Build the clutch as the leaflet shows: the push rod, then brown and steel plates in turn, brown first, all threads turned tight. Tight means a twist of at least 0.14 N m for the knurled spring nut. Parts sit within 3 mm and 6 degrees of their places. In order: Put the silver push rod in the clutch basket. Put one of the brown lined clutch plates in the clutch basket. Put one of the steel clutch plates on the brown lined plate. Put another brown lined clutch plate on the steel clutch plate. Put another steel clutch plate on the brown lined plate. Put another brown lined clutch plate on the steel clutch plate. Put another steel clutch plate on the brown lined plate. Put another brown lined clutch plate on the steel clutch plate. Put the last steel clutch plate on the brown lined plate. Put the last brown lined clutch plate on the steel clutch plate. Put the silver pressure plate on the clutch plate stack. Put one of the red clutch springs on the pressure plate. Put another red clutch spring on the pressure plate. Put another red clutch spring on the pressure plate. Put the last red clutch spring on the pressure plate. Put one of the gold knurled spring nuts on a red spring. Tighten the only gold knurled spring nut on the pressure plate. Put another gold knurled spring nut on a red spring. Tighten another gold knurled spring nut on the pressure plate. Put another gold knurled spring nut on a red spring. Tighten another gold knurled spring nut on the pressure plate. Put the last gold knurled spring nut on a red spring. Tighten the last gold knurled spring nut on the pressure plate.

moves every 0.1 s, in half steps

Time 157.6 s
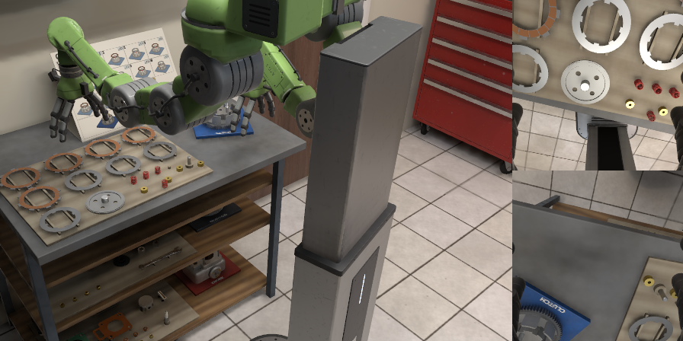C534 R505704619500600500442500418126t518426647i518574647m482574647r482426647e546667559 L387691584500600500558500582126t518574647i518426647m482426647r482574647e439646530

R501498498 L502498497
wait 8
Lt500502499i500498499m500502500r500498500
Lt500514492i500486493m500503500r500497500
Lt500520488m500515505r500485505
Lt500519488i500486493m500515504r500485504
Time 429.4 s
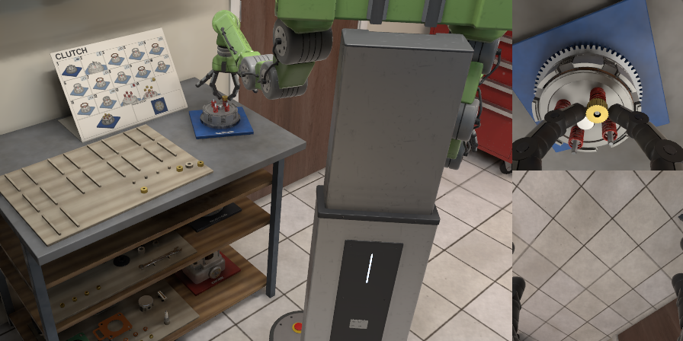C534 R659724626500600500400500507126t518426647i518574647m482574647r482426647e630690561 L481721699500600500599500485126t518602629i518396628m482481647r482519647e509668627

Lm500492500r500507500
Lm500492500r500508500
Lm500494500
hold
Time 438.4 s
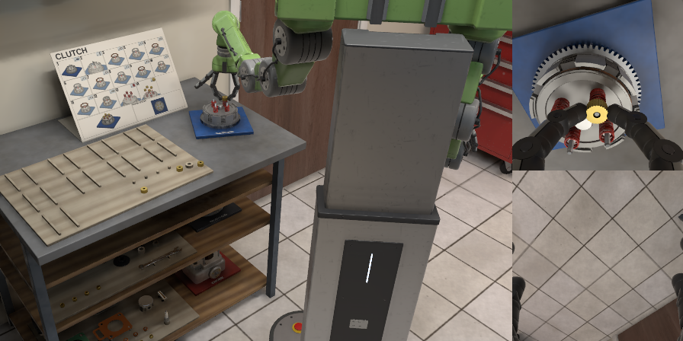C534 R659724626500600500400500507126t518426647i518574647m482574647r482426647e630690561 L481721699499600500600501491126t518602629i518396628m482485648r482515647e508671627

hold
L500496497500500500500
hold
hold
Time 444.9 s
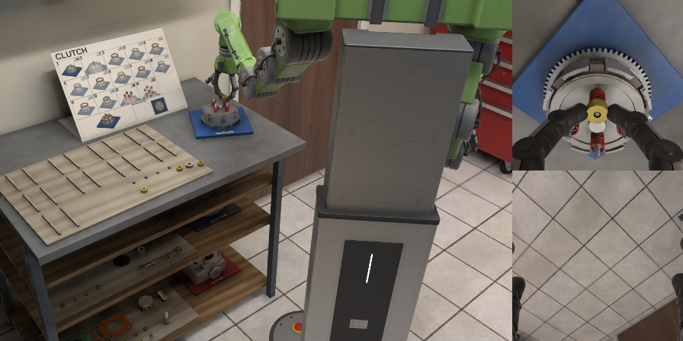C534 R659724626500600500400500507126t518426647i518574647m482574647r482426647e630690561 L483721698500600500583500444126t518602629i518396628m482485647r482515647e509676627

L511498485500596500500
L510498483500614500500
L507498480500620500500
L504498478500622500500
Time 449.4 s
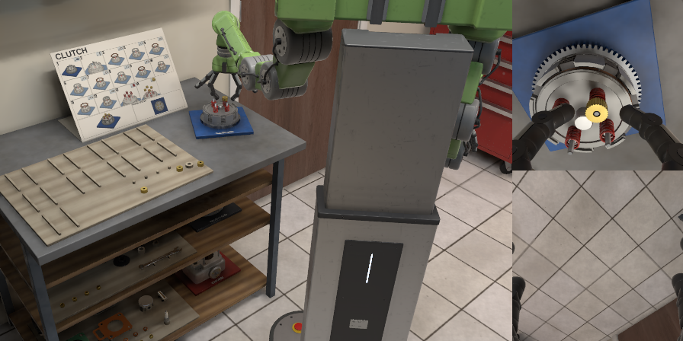C534 R659724626500600500400500507126t518426647i518574647m482574647r482426647e630690561 L481721698500600500600500492126t518602630i518396628m482472647r482528646e509668627

L497476498500478500500
L494478498500464500500
L494492495500450500500
L489498495500424500500
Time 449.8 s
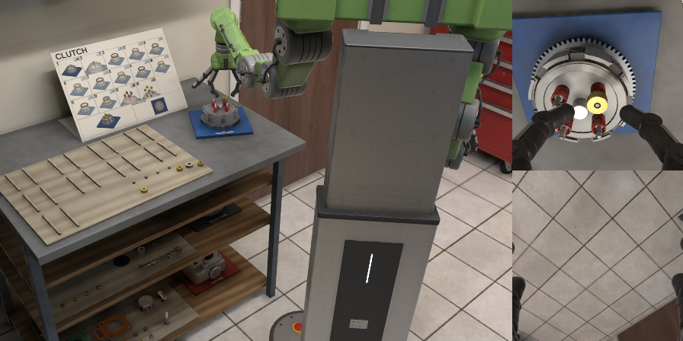C534 R659724626500600500400500507126t518426647i518574647m482574647r482426647e630690561 L480718698500600500598500522126t518602630i518396628m482472647r482528646e508667627

L486498492500400500500
L487496491500388500500
L491498486500386500500
L490498483502388501500
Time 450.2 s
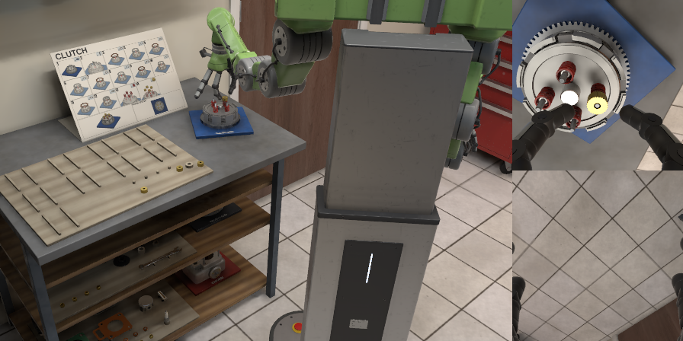C534 R659724626500600500400500507126t518426647i518574647m482574647r482426647e630690561 L477718697500600500562500579126t518602630i518396628m482472647r482528646e506669627

L494498481502388501500
L497500480500386500500
L501498481500386500500
L506498482500386500500
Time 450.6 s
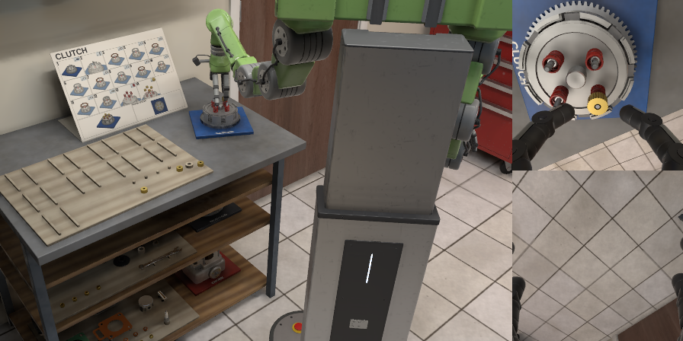C534 R659724626500600500400500507126t518426647i518574647m482574647r482426647e630690561 L476718693499600500476499597126t518602630i518396628m482472647r482528646e506673624

L509498481500386500500
L512498484500386500500
L513498485500388500500
L515498489500388500500
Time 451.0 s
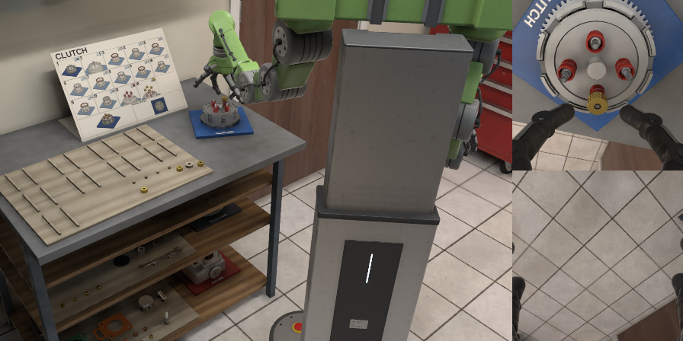C534 R659724626500600500400500507126t518426647i518574647m482574647r482426647e630690561 L478718690499600501413499550126t518602630i518396628m482472647r482528646e508677622

L517500493498388499500
L518500496500386497500
L518498499501386498500
L518496503500386500500
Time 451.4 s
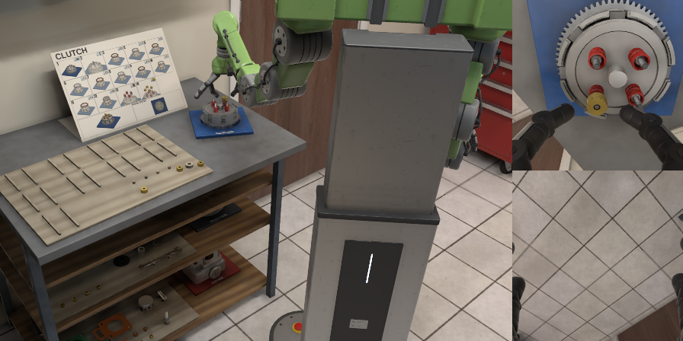C534 R659724626500600500400500507126t518426647i518574647m482574647r482426647e630690561 L481718690500600500402500481126t518602630i518396628m482472647r482528646e509679621

L516498505500386500500
L514498508500386500500
L512498511500390500500
L509500511500400500500
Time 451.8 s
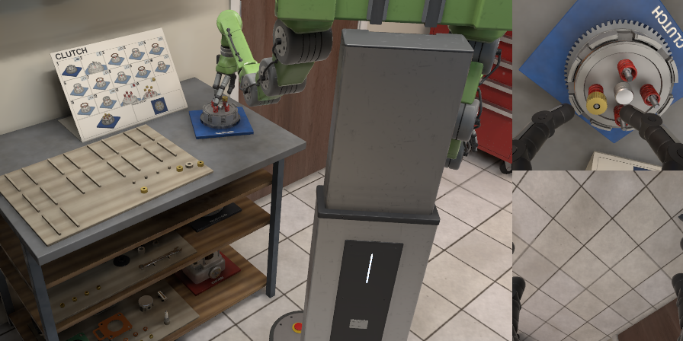C534 R659724626500600500400500507126t518426647i518574647m482574647r482426647e630690561 L484718692500600500446500416126t518602630i518396628m482472647r482528646e510679623

L506504509500418500500
L504510505500450500500
L503516500
L501512498503498500500
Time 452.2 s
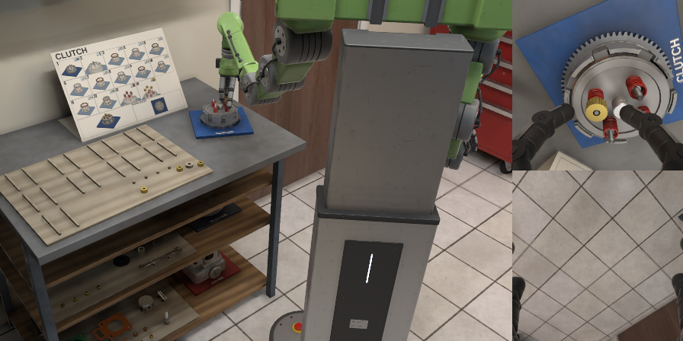C534 R659724626500600500400500507126t518426647i518574647m482574647r482426647e630690561 L485721693500600499482499402126t518602630i518396628m482472647r482528646e510679624

hold
hold
hold
Lm500507501r500493501
hold
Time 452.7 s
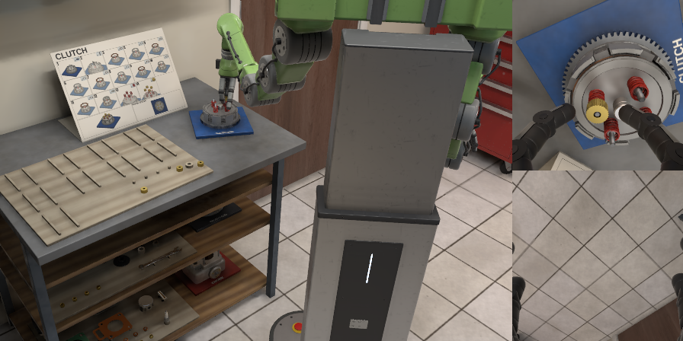C534 R659724626500600500400500507126t518426647i518574647m482574647r482426647e630690561 L485721693500600500482500402126t518602630i518396628m482475647r482525647e510680623

Lm500507501r500493501
Lm500509500r500491500
Lm500509499r500491499
hold
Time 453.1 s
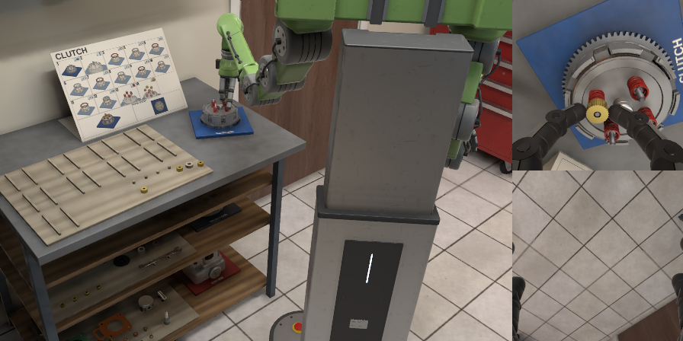C534 R659724626500600500400500507126t518426647i518574647m482574647r482426647e630690561 L485721693500600500482500402126t518602630i518396628m482483648r482517647e510680623

Lm500505499r500495499
Lm500507498r500492498
Lt500501499m500510497r500489497
Lm500513495r500488496
Lm500513495r500487496
Lr500487495
L501498496500504500500m500513495
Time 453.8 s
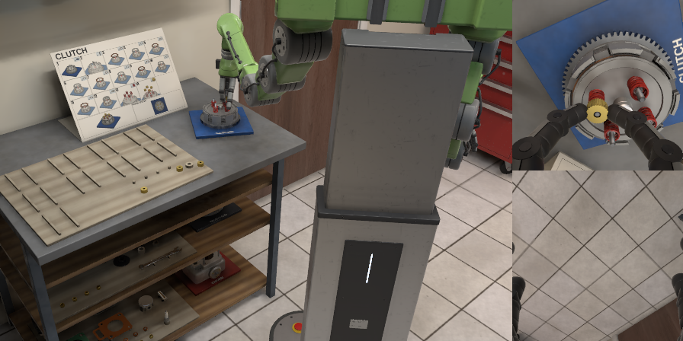C534 R659724626500600500400500507126t518426647i518574647m482574647r482426647e630690561 L485721693500600500481500402126t518602629i518396628m482485647r482515648e510680623

L499496492499530502500
L497496488499562502500
L495496484500590500500
L492496484500606500500
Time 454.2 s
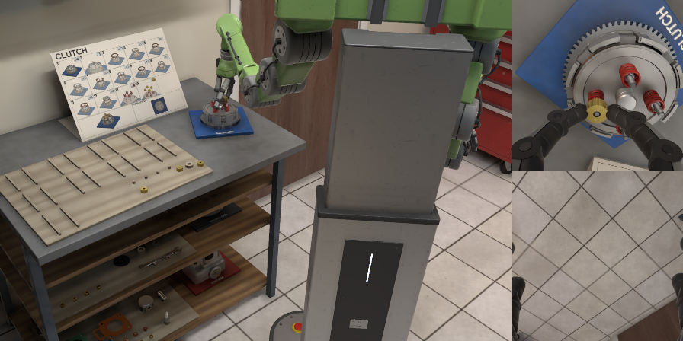C534 R659724626500600500400500507126t518426647i518574647m482574647r482426647e630690561 L484721691500600500438500421126t518602629i518396628m482485647r482515647e510681622

L488496486500612500500
L487496488500614500500
L484496491500614500500
L484496495499614502500
